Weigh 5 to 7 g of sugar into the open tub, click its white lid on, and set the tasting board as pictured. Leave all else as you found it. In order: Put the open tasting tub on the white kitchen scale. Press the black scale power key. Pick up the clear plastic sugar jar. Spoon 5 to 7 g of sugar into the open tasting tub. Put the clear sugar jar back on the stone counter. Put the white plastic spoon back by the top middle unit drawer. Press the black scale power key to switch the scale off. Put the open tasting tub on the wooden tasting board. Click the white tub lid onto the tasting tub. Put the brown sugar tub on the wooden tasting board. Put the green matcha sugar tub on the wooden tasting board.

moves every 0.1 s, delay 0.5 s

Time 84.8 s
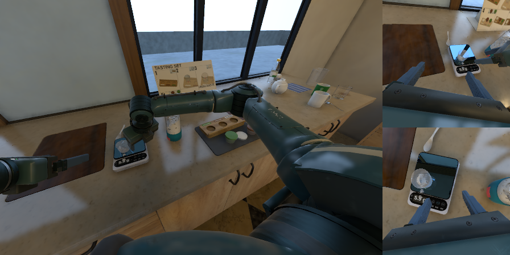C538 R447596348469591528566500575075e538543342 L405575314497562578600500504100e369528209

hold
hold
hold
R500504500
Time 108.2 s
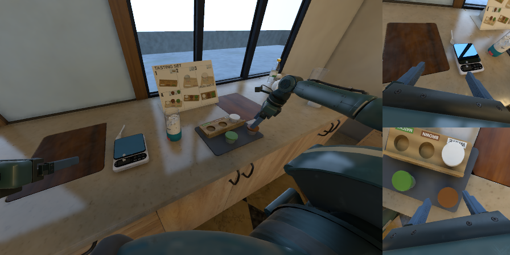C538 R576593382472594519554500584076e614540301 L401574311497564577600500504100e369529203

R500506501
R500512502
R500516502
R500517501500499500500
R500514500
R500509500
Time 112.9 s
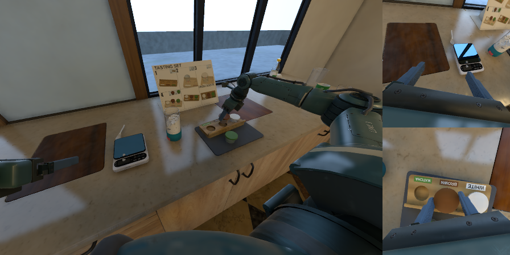C538 R541594396475594523567500574057e598542322 L402574311497564577600500504100e369528203

R500505500500500500515
hold
hold
hold
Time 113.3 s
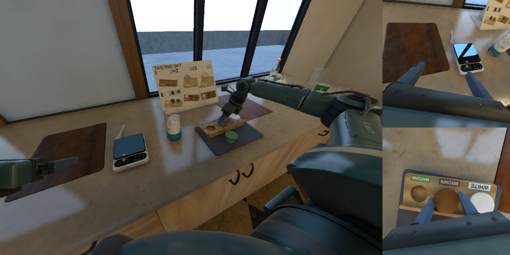C538 R541598395475594523567500574057e598543322 L402574311497564577600500504100e369528203

hold
hold
R500489499
R501479495500500500504
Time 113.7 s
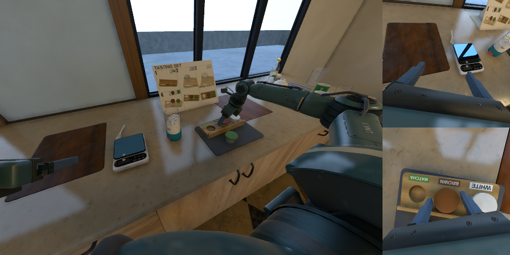C538 R541600395475594523567500574072e598543322 L402574311497564577600500504100e369528203

R504482478
R506490460
R508496450500501500500
R507499450
R505500461
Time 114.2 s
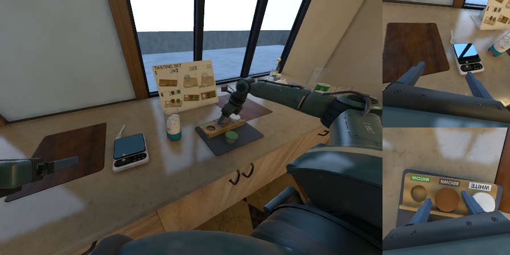C538 R541597395474594523567500574072e598543322 L401574311497564577600500504100e369528203

R504500474
R502501487
hold
hold
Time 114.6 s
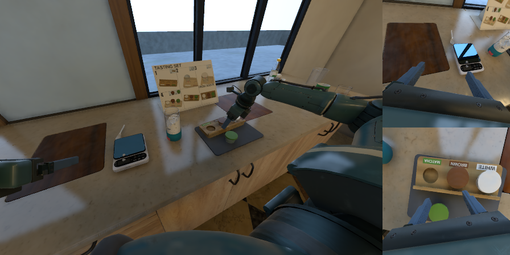C538 R544593377475594523567499574076e607541313 L401574311497564577600500504100e369528203

R500500500
hold
hold
R500506499
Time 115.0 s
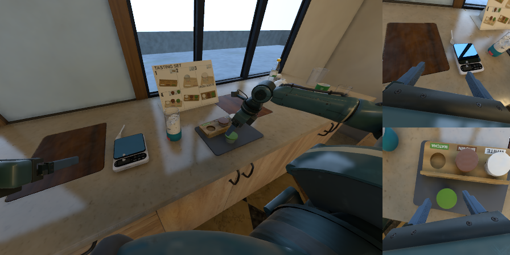C538 R545593368475594523568500574076e613540304 L401574311497564577600500504100e369528203

R501512498
R501516498
R501516499
R500514499
R500509500
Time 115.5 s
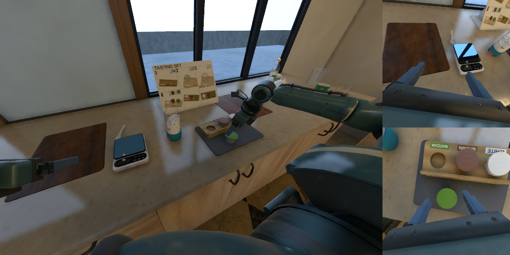C538 R545594368475594523567500574076e613540304 L402574311497564577600500504100e369528203

R500504500
hold
hold
R500500500500500500460
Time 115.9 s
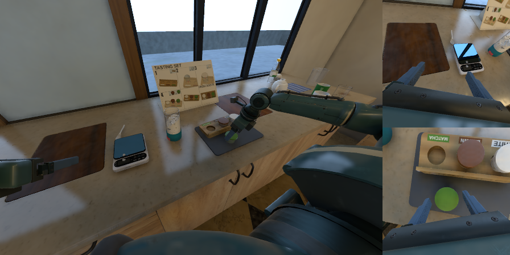C538 R545600367475594523567500574076e613541304 L402574311497564577600500504100e369528203

R500500500500500500460
R500500500500500500460
R500500500500500500460
R500500500500500500490
R500500500500500500490
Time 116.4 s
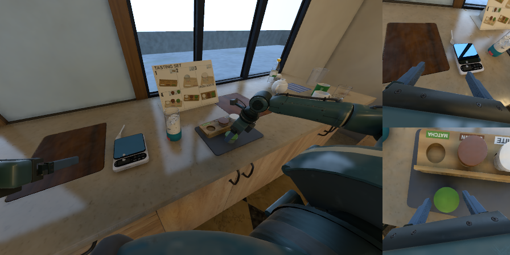C538 R545601367475594523567500574076e613541304 L402574311497564577600500504100e369528203

R500500500500500500490
hold
hold
hold
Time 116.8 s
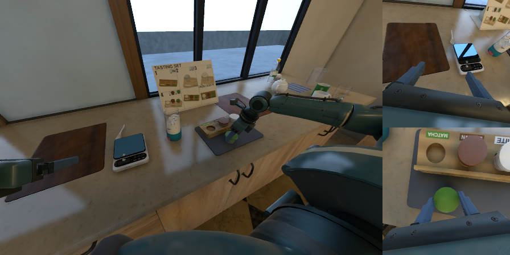C538 R545601367475594523568500574057e613541304 L402574311497564577600500504100e369528203

hold
R500493500
R499484501
R497473503
R492469507
R480477517
R468488527
R461495533e468499539 Le500500500
R460500533501499500500e466497537
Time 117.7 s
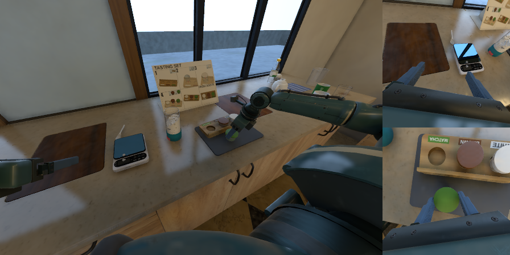C538 R545595368475594523567500574057e613540304 L401574311497564577600500504100e369528203

R470508526
R482516516
R492512507
hold
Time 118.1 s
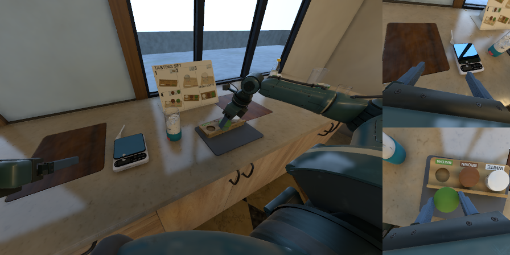C538 R533588378475594522567501574057e603541317 L402574311497564577600500504100e369528203

R500500500
hold
hold
R500504499
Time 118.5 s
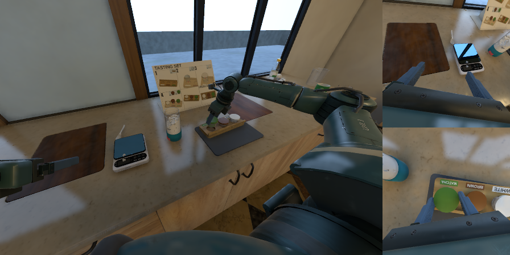C538 R523593386475594523567500575057e594542326 L402574311497564577600500504100e369528203

R501507499
R501510499
R501512499
R500512500
R500509500
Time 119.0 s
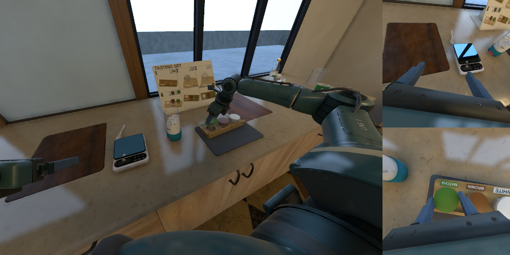C538 R523593386475594523567500575057e594542326 L402574311497564577600500504100e369528203

R500507500
R500505500500500500515
R500502500
hold
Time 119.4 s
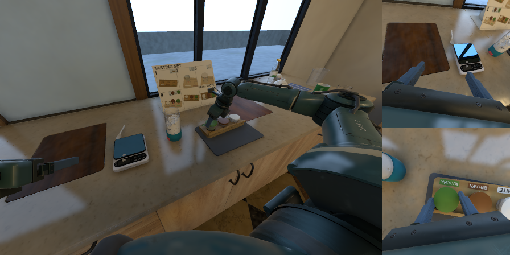C538 R523598386475594523567500574057e594543325 L402574311497564577600500504100e369528203

hold
hold
hold
R500490500
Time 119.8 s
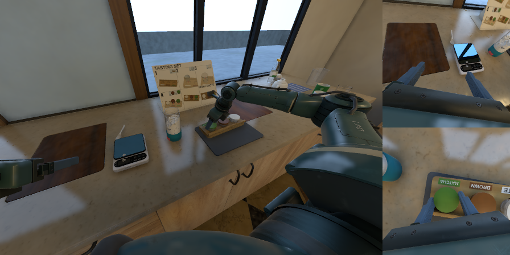C538 R523600386475594523567500574061e594544325 L401574311497564577600500504100e369528203

R501480499
R504470493
R508465485500500500538
R513463474
R517466466
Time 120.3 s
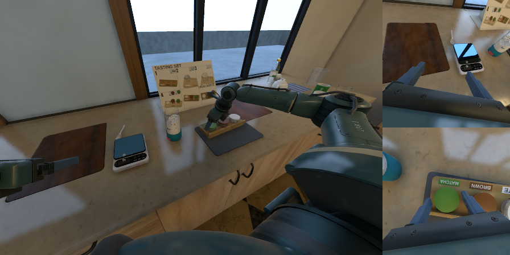C538 R523600386475594523567500574072e594543325 L401574311497564577600500504100e369528203

R519468465
R517471468
R513478476
R508487484499500500500
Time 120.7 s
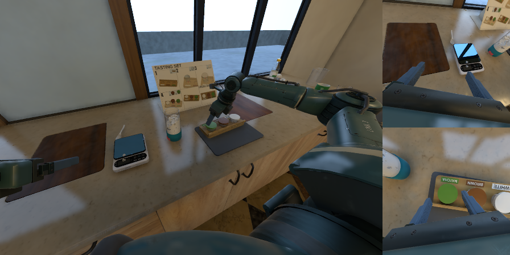C538 R525588382475594523567500575072e597541323 L402574311497564577600500504100e369528203

R504494492
hold
hold
hold
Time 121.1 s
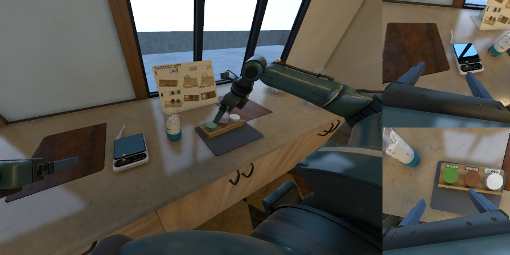C538 R533574368475594524567499575109e606539313 L402574311497564577600500504100e369528203

hold
hold
hold
hold
